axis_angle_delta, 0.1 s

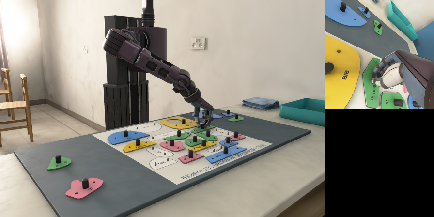R 490 -215 33, 0 -3 -100, 59 80 -3, 9, tips 13 27 105, 20 49 105, 5 48 106, -8 34 51, -18 34 46. Base. Camera 961 -1118 333, -58 79 -23, 81 59 0

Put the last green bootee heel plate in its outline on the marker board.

gripper: 2.3; thumb: 0.0 -0.7 0.0; index: 0.0 0.8 0.0; middle: 0.0 1.0 0.0; ring: 0.0 0.0 0.1; little: 0.0 0.0 0.1
